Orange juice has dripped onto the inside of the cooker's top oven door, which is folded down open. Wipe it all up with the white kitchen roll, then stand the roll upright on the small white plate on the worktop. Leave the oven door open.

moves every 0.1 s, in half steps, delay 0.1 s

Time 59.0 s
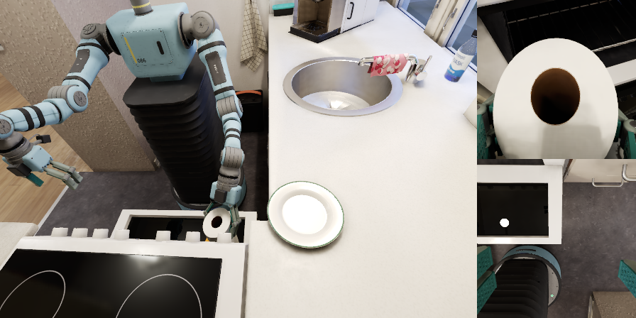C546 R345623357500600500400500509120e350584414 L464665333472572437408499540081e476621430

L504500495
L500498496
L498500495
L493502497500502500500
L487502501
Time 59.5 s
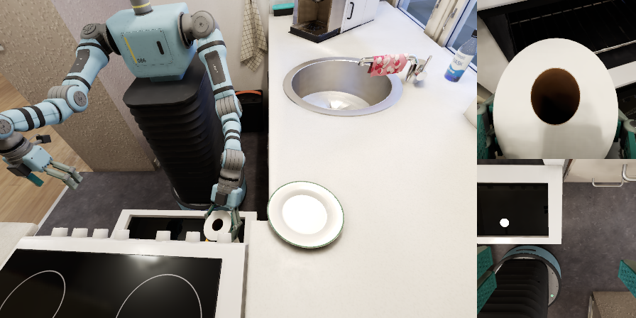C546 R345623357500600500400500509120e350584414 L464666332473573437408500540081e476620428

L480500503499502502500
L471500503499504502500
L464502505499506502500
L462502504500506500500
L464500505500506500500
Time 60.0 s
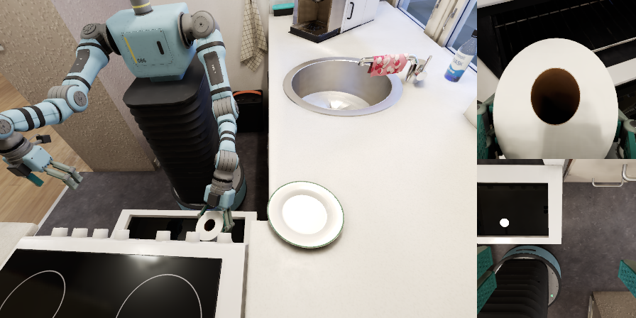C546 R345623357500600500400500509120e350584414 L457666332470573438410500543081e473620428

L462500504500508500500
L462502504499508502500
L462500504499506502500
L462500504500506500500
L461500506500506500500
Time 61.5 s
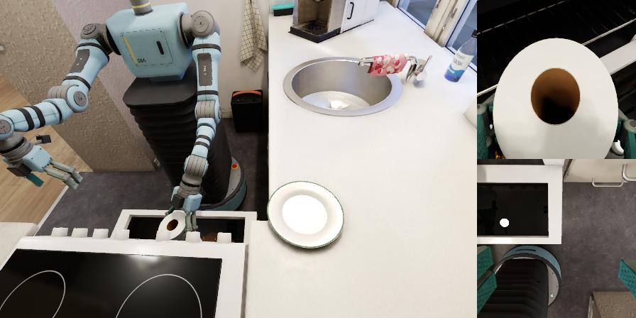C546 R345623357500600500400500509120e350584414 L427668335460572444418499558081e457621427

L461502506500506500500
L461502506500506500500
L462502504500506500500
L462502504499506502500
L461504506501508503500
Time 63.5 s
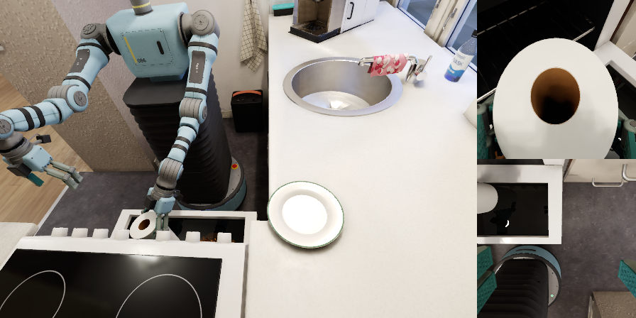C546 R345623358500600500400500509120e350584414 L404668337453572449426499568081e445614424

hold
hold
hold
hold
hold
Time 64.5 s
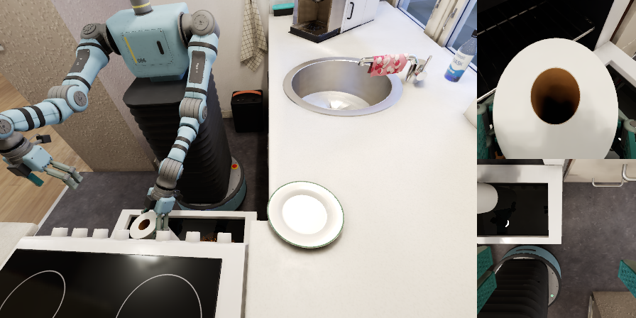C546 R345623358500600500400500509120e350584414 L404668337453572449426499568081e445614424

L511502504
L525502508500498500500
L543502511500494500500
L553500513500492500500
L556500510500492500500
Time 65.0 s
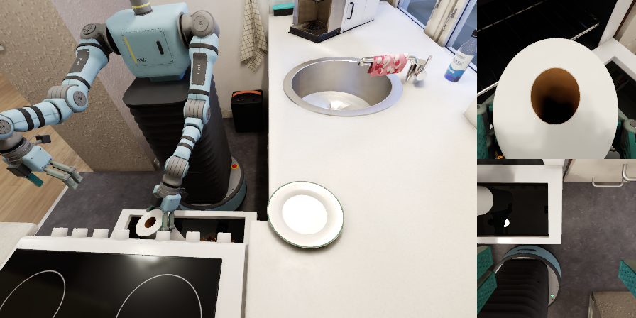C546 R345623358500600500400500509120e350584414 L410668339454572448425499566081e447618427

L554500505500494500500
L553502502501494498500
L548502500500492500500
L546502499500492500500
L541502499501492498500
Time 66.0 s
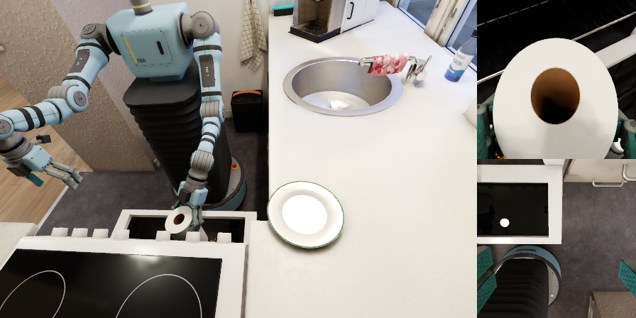C546 R345623358500600500400500509120e350584414 L433668340460572443417499556081e460625432

L538502496500494500500
L539502494500494500500
L538502496501492498500
L540502497499492497500
L538502496498494499500
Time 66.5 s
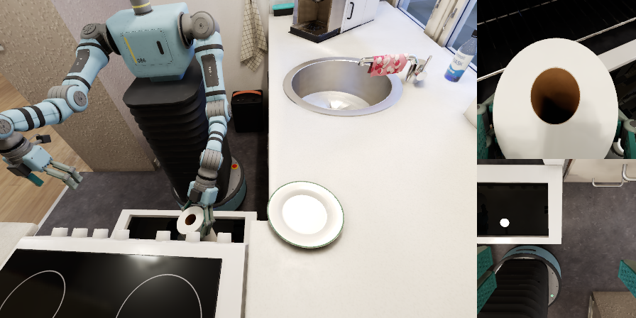C546 R345623358500600500400500509120e350584414 L442668339464572441414499551081e465625433

L538502496500494500500
L540502497501494498500
L540502497501494498500
L540502497500492500500
L538502496500492500500
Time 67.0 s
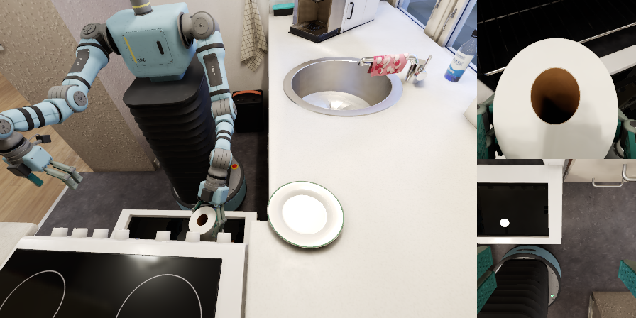C546 R345623358500600500400500509120e350584414 L452668338467572439412500547081e471625433

L538502496501494498500
L538502496499494497500
L537502493499494497500
L530502489500494500500
L526502484
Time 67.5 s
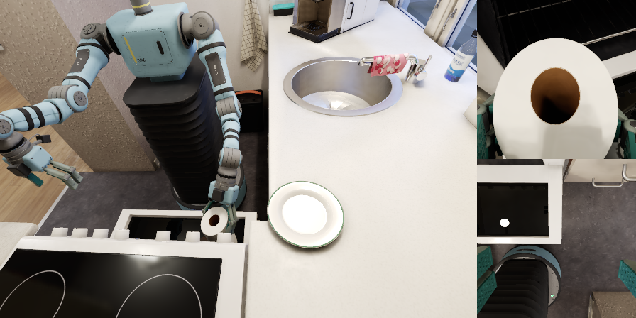C546 R345623358500600500400500509120e350584414 L462668336471572437409500541081e475624433

L519504480501496498500
L513504477
L509504482
L510504485498498499500
L510504487
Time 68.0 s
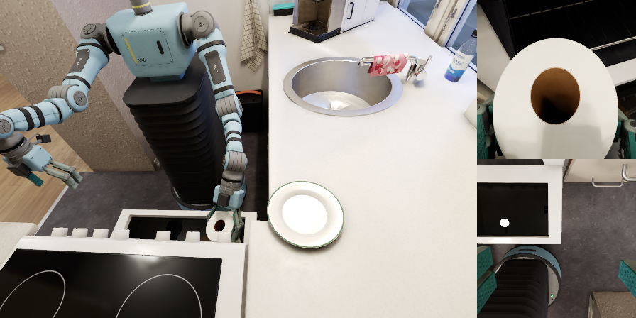C546 R345623358500600500400500509120e350584414 L466668332473572437408500540081e476620428

hold
L501502498
L494502504
L485502509499500497500
L481500514500504500500
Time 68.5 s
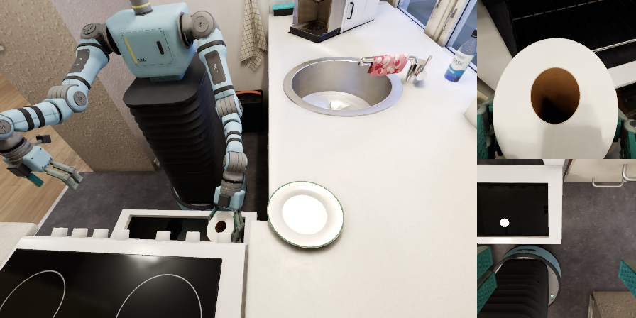C546 R345623357500600500400500509120e350584414 L466668331474572436408501539081e476619427

L483500515
L487500510
hold
hold
hold
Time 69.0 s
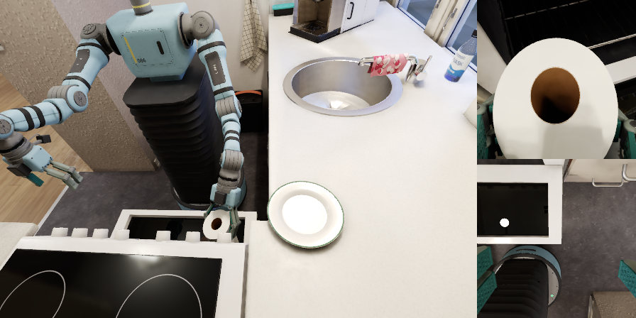C546 R345623358500600500400500509120e350584414 L463668334472572437409500540081e476622430

hold
hold
hold
hold
hold
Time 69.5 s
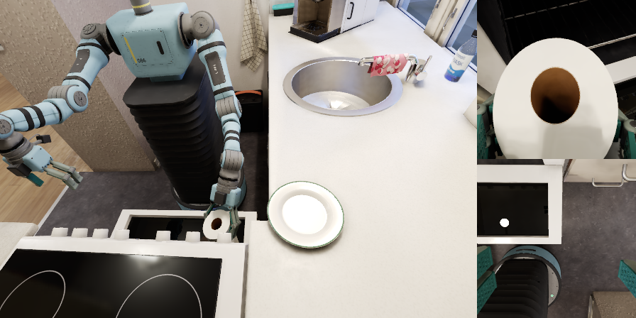C546 R345623358500600500400500509120e350584414 L463668334472572437409500540081e476622430

hold
hold
hold
hold
R500494500 L500494500
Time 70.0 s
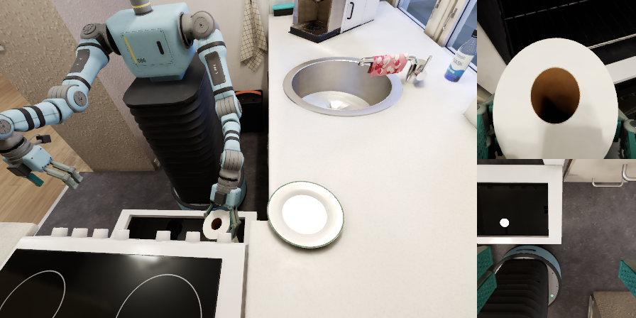C546 R345623358500600500400500509120e350584414 L463668334472572437409500540081e476622430

R500484500e500484500 L500484500e501484498
R500472500e500472500 L500470500e501468498
R501462503e500460500 L500460500e500458500
R501454503e500458500 L499454502e500458500
R499446502e501452498 L499444502e502458501
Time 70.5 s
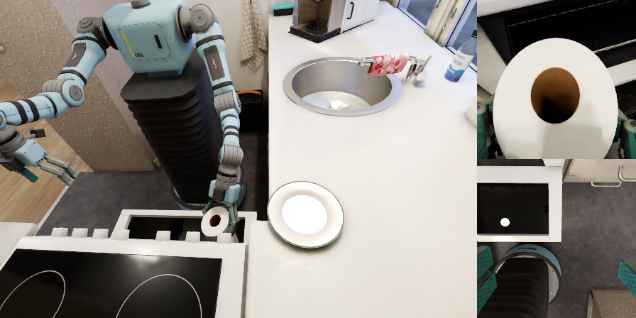C546 R345617357500600500400500509120e350579414 L463663334472572437409500540081e476617430

R500452500e500454500 L499448502e502458501
R500454500e500454500 L500452500e502456501
R499456502e500456500 L500456500e501456498
R499456502e500456500 L500456500e501456498
R500458500e500458500 L499456502e500456500
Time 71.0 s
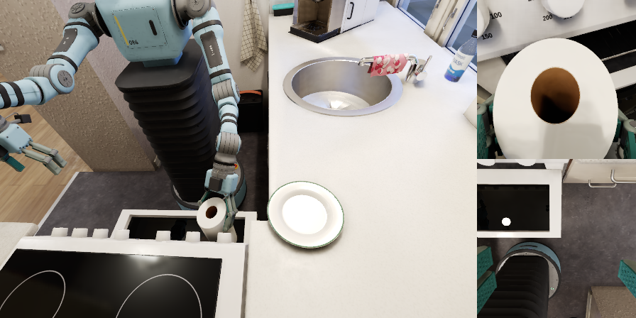C546 R345603357500600500400500509120e350567414 L463649334472572437409500540081e476605430

R500458500e500456500 L499456502e500456500
R499458502e500458500 L499456502e500456500
R499454502e500456500 L500454500e501454498
R500454500e500456500 L500454500e501454498
R500458500e500458500 L502456501e500456500
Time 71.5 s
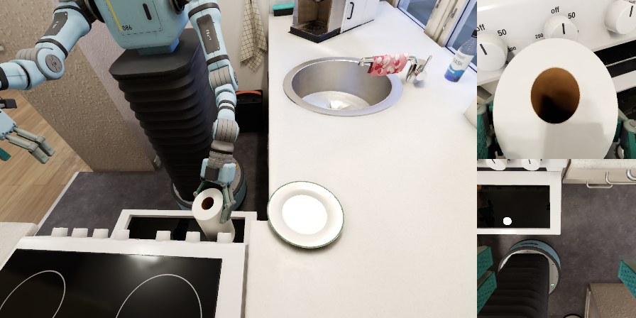C546 R345592357500600500400500509120e350555414 L463638334472572437409500540081e476593430

R500458500e500458500 L501456503e500456500
R499458502e500458500 L499458502e500456500
R499452502e500454500 L500452500e500454500
R499456502e500456500 L500454500e501454498
R500456500e500456500 L499456502e500456500
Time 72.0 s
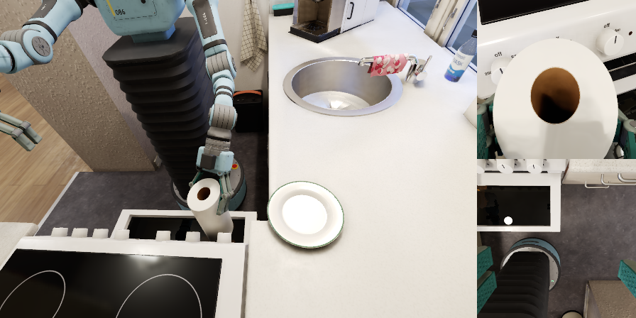C546 R345579357500600500400500509120e350543414 L463625334472572437409500540081e476582430

R500460500e500458500 L499460502e500456500
R500468500e501464503 L499466502e498456499
R501482503e501478503 L500480500e499468497
R499490502 L500490500
R500498500
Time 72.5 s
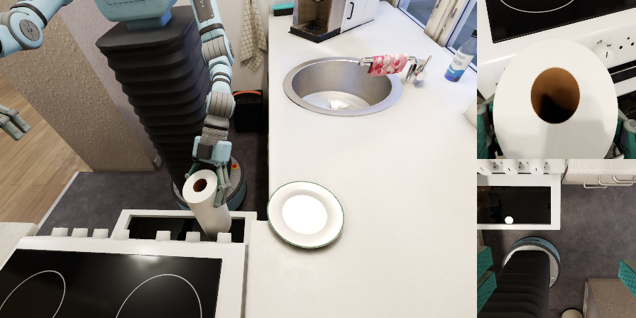C546 R345572357500600500400500509120e350533414 L463617334472572437409500541081e476570430

hold
hold
hold
hold
R499502502 L499502502
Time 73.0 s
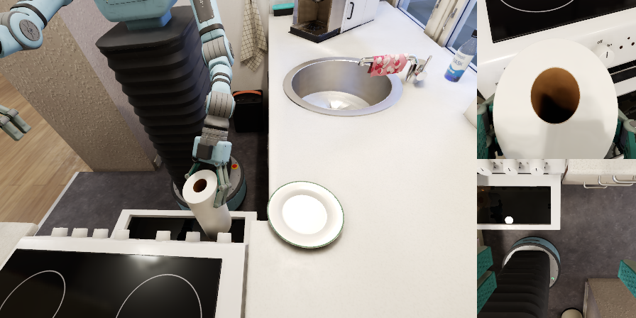C546 R345572357500600500400500509120e350533414 L463618334472572437409500540081e475571430

R499512502e500514500 L499512502e500514500
R499526502e500528500 L500524500e500528500
R500538500e500540500 L500536500e503540499
R500546500e500544500 L500544500e501542498
R500550500e500546500 L500548500e501542498
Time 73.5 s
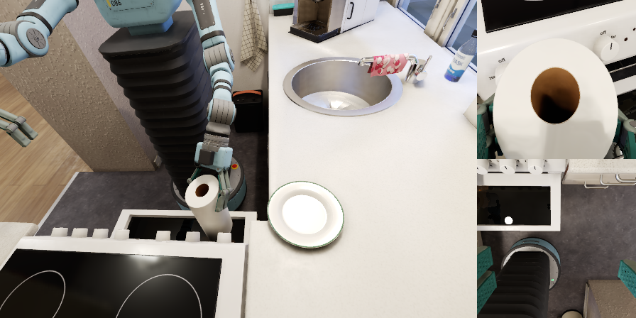C546 R345578357500600500400500509120e350538414 L463624334472572437409500540081e475575430

R500542500e500544500 L500542500e501542498
R499538502e500542500 L499538502e501544498
R499538502e500542500 L499538502e500542500
R499540502e500542500 L501540503e501540498
R500538500e500540500 L502538501e501540498
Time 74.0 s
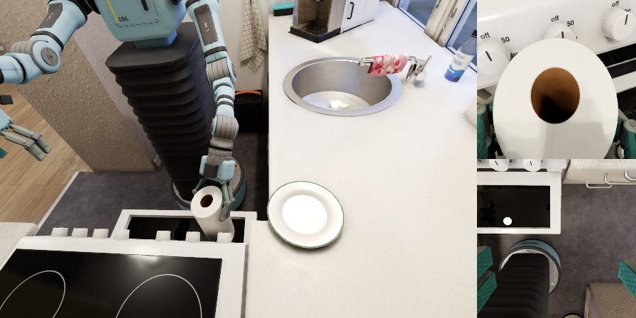C546 R345591357500600500400500509120e350550415 L463637334472572437409500541081e475587430

R500540500e500540500 L500538500e501540498
R500538500e500540500 L500536500e500540500
R499538502e500540500 L500536500e500540500
R499536502e500540500 L499536502e500540500
R499538502e500540500 L499536502e500540500
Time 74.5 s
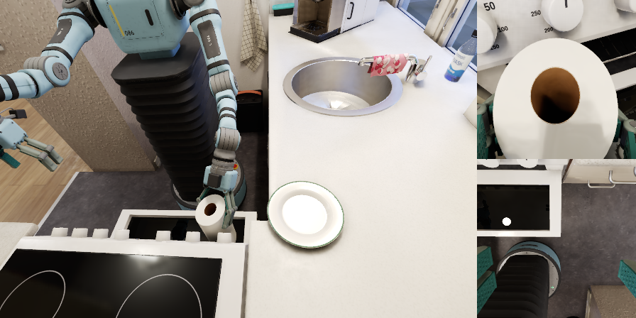C546 R345600357500600500400500509120e350561415 L463646334472572437409500540081e475597430

R500536500e500538500 L499536502e500540500
R500538500e500538500 L500538500e501540498
R500538500e500540500 L500538500e501540498
R500538500e500540500 L500538500e500540500
R499536502e500538500 L501534503e502540501
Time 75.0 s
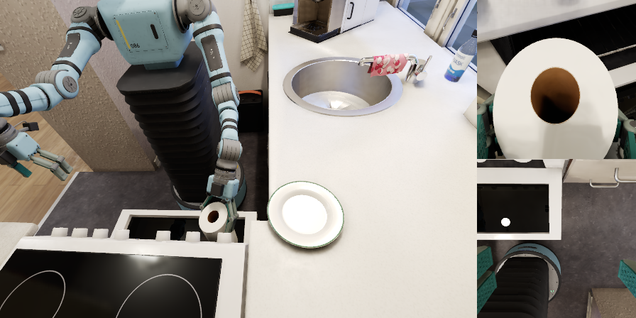C546 R345612357500600500400500509120e350571415 L463658334472572437409500540081e475608430

R499528502e501534498 L501528503e502540501
R499518502e501526498 L500518500e502532501
hold
hold
hold
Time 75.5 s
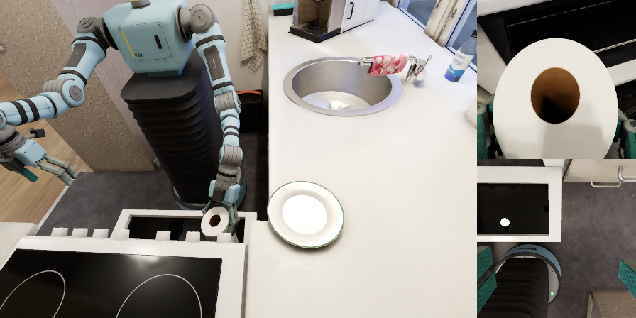C546 R345617357500600500400500509120e350579414 L463663334472572437409500540081e476617430

hold
hold
L502502501
L504510500
L508514497
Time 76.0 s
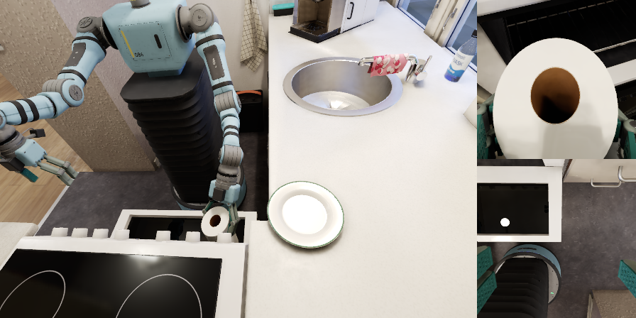C546 R345617357500600500400500509120e350579414 L463663334472572437409500540081e476616430

L509516495
L509510495
L504502495
L501498496
L500500496
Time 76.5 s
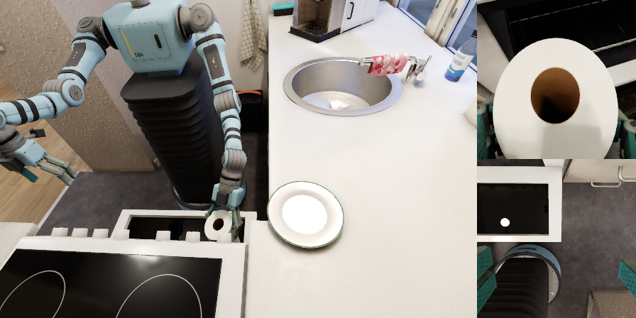C546 R345617357500600500400500509120e350579414 L465666332472572437409500541081e476614428

L500502496
L501502496
L505500498
L508502497500498500500
L509502495
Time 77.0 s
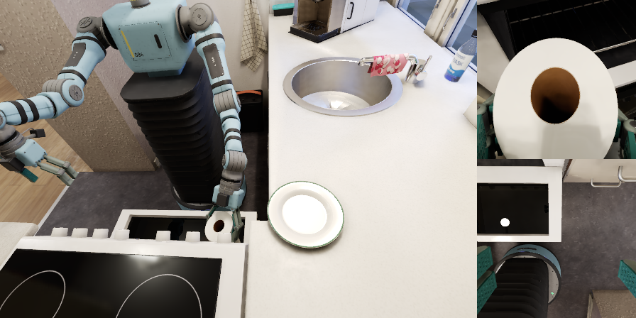C546 R345617357500600500400500509120e350579414 L465667331472572437409500540081e476613426

L506502496
L501502498
L493502501496500499500
L488502504
L483500506498502499500
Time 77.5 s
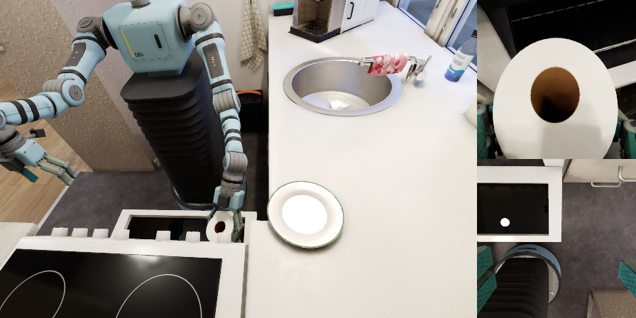C546 R345617357500600500400500509120e350579414 L465668331473572437408501540081e475612425

R500500500 L483500506499504502500
L481502505499504502500
L479502504500504500500
L477502504500504500500
L477502504500504500500
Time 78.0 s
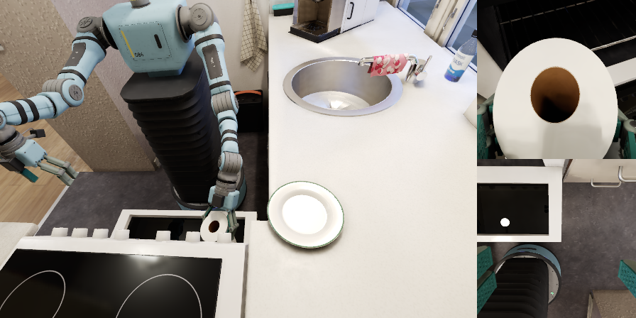C546 R345617357500600500400500509120e350578414 L460668332471572437409501543081e473614427

L477500504500504500500
L475502503502504501500
L475502503502504501500
L473504504500504500500
L471504503500506500500
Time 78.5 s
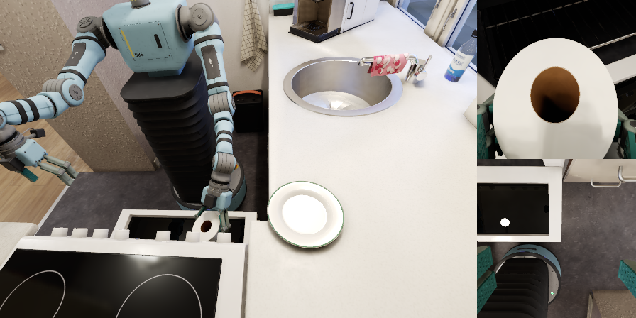C546 R345617358500600500400500509120e350579414 L455668332469572438411501545081e470614427

L468504504502506501500
L464504505501506503500
L464504505502506501500
L462504504502506501500
L464504505502506501500
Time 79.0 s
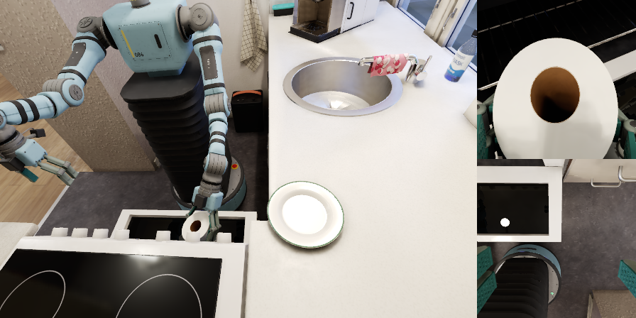C546 R345617358500600500400500509120e350579414 L446668333466572439413501550081e466615427

L464504505502506501500
L465504505502506501500
L465504505502506501500
L466504504502506501500
L466504504502506501500
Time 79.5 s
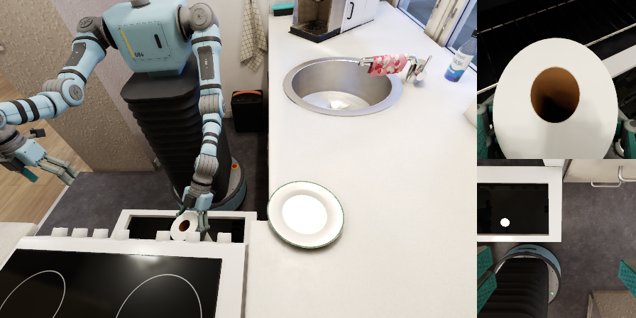C546 R345617358500600500400500509120e350579414 L436668334463572441416501554081e462615427

L468504504502506501500
L467504506502506501500
L468504504502506501500
L470504505502506501500
L470504505
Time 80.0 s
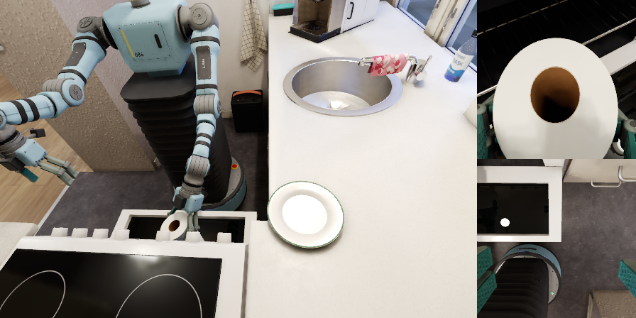C546 R345617358500600500400500509120e350579414 L428668335460572443419500558081e458614426

L477504504502504501500
L484504502
L490504503
hold
hold
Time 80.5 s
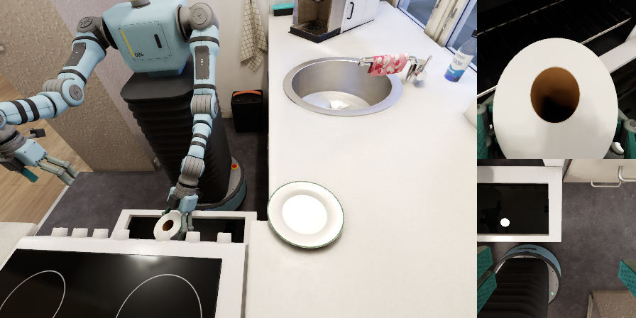C546 R345617358500600500400500509120e350579414 L424668335458572444420500560081e455613425

hold
hold
hold
hold
hold
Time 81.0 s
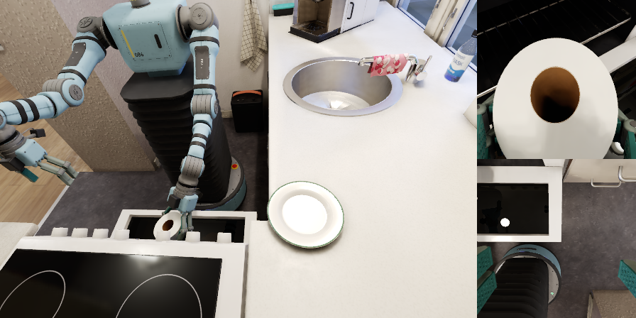C546 R345617358500600500400500509120e350579414 L424668335458572444420500560081e455613426

hold
hold
hold
hold
hold
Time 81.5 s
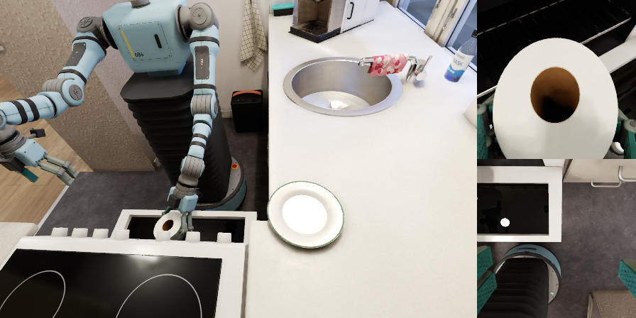C546 R345617358500600500400500509120e350579414 L424668335458572444420500560081e455613426

L505500515503510499500
L510492530503518499500
L520466542503526499500
L526438547502530501500
L533416541501530503500
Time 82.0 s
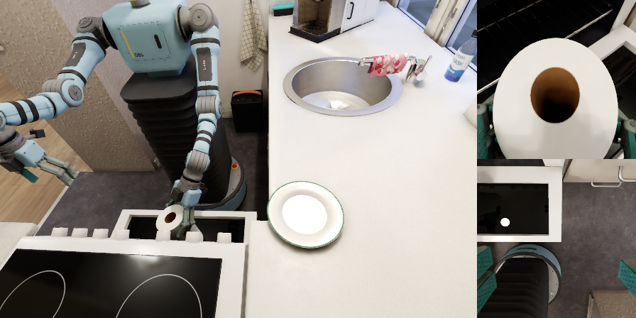C546 R345617357500600500400500509120e350578414 L427664342452573451428500570081e458617429

L534404527499526504500
L535400514499520504500
L535396505499514504500
L537394500499512502500
L538396498500510500500
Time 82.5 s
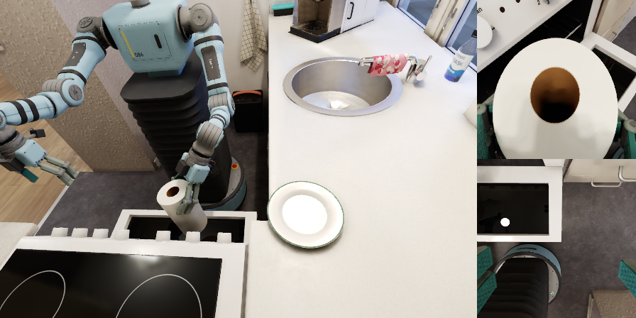C546 R345617357500600500400500509120e350578414 L435641347444572459441499580081e470616429

L543394496498506499500
L545394495498504499500
L547398491
L549400490498500499500
L555402487498496499500
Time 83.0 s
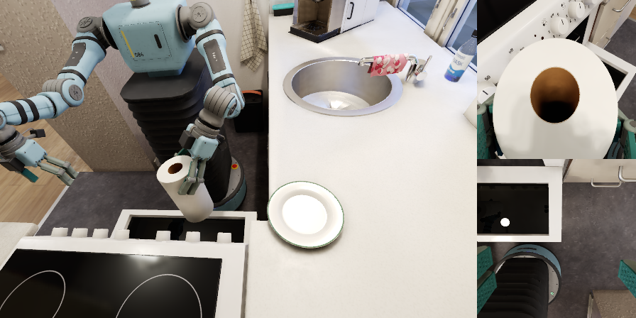C546 R345617357500600500400500509120e350578414 L446614346442572462445500583081e480604419

L559402487498492499500
L565406483497488501500
L569410483497486501500
L575416479497482501500
L581422476496476500500
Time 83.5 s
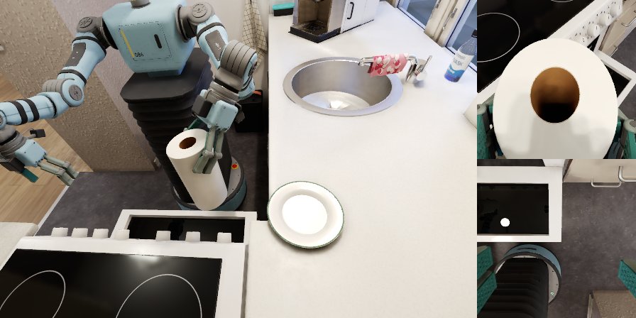C546 R345617357500600500400500509120e350579414 L462590342445572457439500579081e489588413

L585430476496470500500
L590438476496466499500
L595446473496462499500
L593458473496460499500
L588470475498460499500
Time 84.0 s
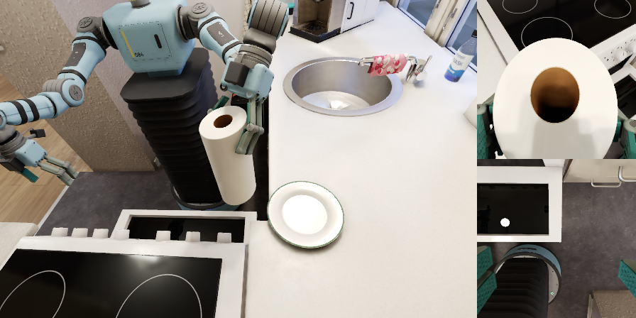C546 R345617357500600500400500509120e350579414 L487572335459570442419501558081e496573411

L585480476498460499500
L580492478498460499500
L575500479499458497500
L568504480499458497500
L567510479499460497500
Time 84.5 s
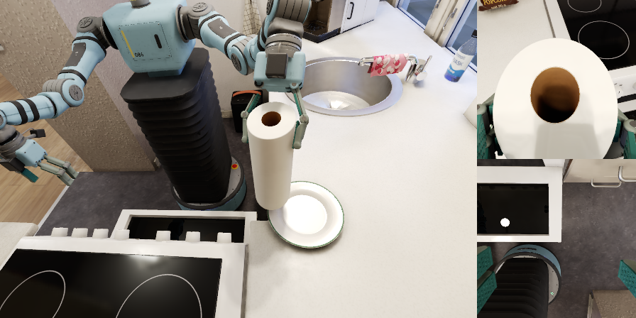C546 R345617357500600500400500509120e350579414 L508569329482570431404501526081e499566412

L559518481499460497500
L555522481501460498500
L544524481498464499500
L535526482498468499500
L520522487499474497500
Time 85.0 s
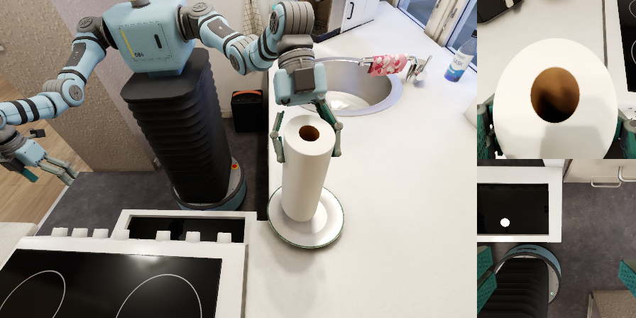C546 R345617357500600500400500509120e350579414 L522575323505570429400501494081e498566411

L512514492499482497500
L506504496
hold
L499498502
hold
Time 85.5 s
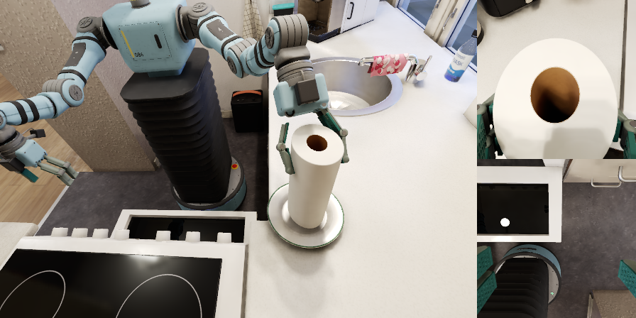C546 R345617357500600500400500509120e350579414 L524578322513570430401502483081e496567410

hold
hold
L499502502499500502500
L499504502
L499506504497498501500
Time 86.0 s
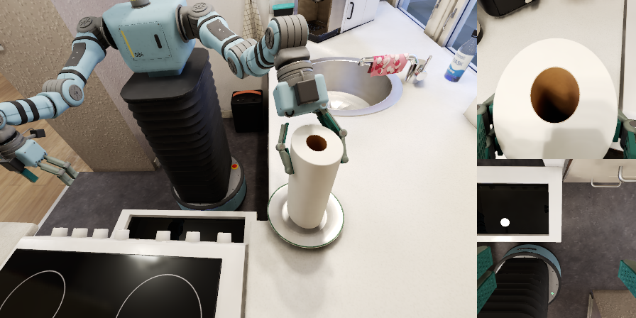C546 R345617357500600500400500509120e350578414 L524578322513570430401502483081e496568411

L499508504
L499508502
L499508502
L499508502
L499510502
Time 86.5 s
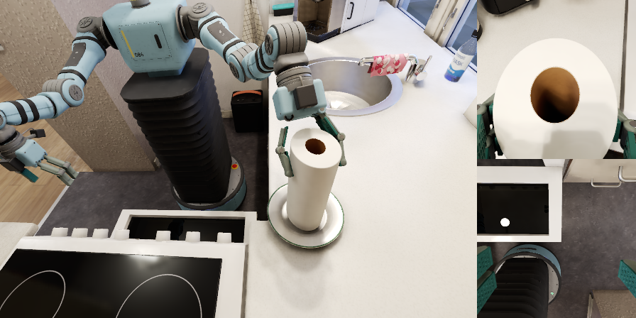C546 R345617357500600500400500509120e350578414 L524581322513569429402501482081e497571411

L499510502
L499508502
L500506500
L499498502
L500498500
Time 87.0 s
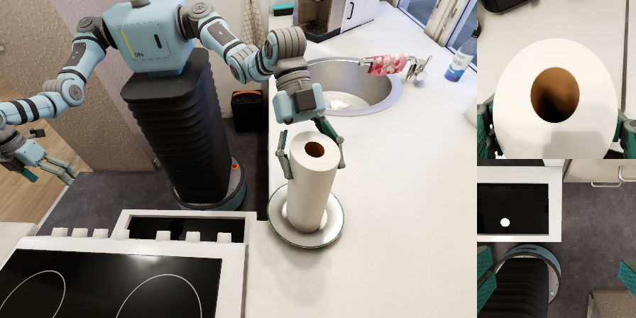C546 R345617358500600500400500509120e350578414 L524583322513569429402501482081e497573412

hold
hold
hold
L499498502
L499498502499500502539
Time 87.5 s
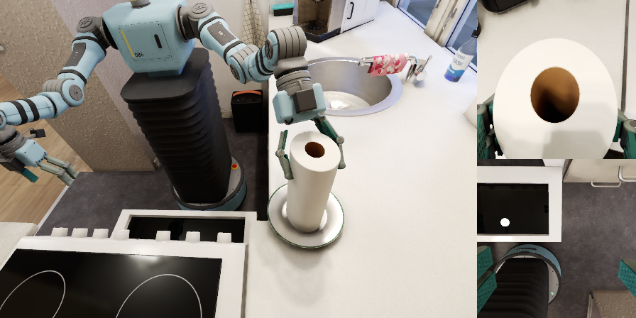C546 R345617357500600500400500509120e350579414 L524583322513569429402501482081e497572412

hold
hold
L500500500
hold
hold
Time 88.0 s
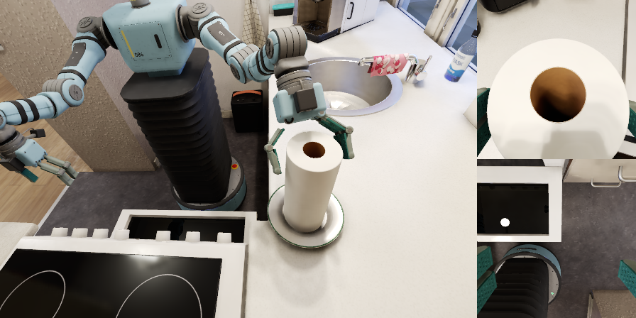C546 R345617357500600500400500509120e350579414 L524583322513569429402500482120e498572412

hold
hold
hold
R500492500e500492500 L499492502e500494500
R500482500e500482500 L500482500e500484500
